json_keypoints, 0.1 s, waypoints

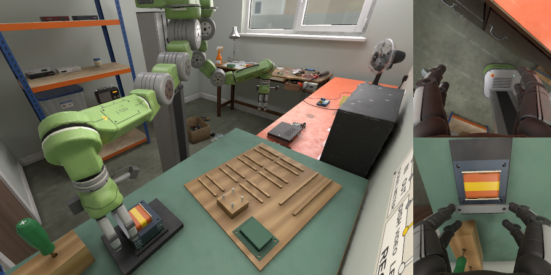R 66 -815 958, 1 1 -100, 85 -53 0, 93, tips 19 -55 146, 18 54 146, -18 48 147, -18 -49 147. L 450 251 846, 0 0 -100, 0 -100 0, 126, tips 18 74 147, 18 -74 147, -18 -74 147, -18 74 147. Base. Camera 349 -1036 1378, -19 82 -54, 98 21 -3
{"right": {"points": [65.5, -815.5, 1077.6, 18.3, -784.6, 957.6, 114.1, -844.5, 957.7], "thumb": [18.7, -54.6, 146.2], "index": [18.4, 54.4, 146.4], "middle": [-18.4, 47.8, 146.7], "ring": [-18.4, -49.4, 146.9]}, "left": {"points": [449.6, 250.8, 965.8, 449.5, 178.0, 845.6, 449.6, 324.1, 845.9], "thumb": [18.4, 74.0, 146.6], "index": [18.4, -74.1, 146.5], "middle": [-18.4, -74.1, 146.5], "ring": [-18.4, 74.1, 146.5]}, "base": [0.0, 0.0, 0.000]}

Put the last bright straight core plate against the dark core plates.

{"right": {"points": [67.1, -815.6, 1077.3, 25.7, -789.4, 957.4, 108.6, -840.3, 957.1], "thumb": [18.7, -52.3, 146.3], "index": [18.4, 51.6, 146.7], "middle": [-18.4, 48.0, 146.7], "ring": [-18.4, -49.8, 146.9]}, "left": {"points": [449.1, 250.5, 966.1, 449.1, 177.6, 846.0, 449.2, 323.7, 846.2]}, "base": [0.1, 0.2, 0.000]}
